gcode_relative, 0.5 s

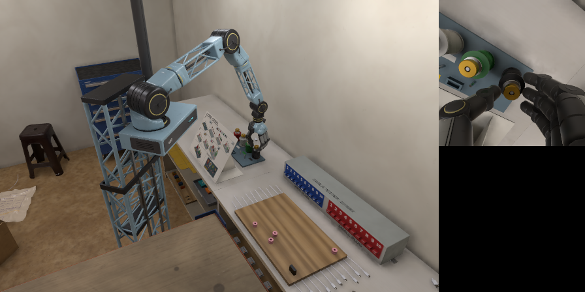R 388 621 108, -1 0 -100, 96 -27 -1, 39, tips 0 -32 176, 30 28 178, 0 30 178, -30 28 178. Base. Camera 758 -1016 1156, -30 79 -53, 94 34 -2

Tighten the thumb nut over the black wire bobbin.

G91 G1 X1.1 Y-0.2 Z-0.3 A0.2 B-0.2 C63.2 S37.2
M100 (middle) 0.0 -1.7 -0.5
